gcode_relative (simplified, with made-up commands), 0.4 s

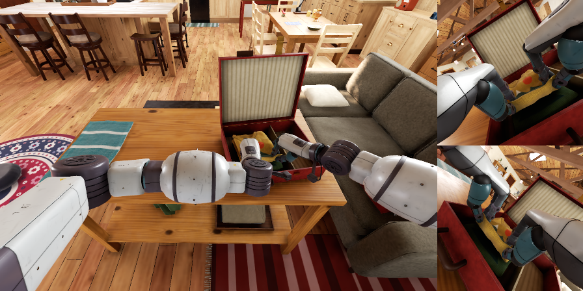R 719 -241 873, 39 18 -90, 69 59 42, 1, tips 26 40 153, 30 63 155, 6 59 154. L 702 -122 872, 44 -2 -90, -90 -9 -43, 2, tips 19 -40 153, 31 -62 155, 4 -63 155. Base. Head 0 45. Camera 195 0 1449, 71 0 -71, 0 -100 0

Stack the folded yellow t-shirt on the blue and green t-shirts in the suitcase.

T1 G91 G1 X-4.1 Y-1.1 Z-1.3 A0.0 B0.0 C0.0 S0.0
T2 G91 G1 X-3.6 Y-0.4 Z-0.9 A0.0 B0.0 C0.0 S0.2
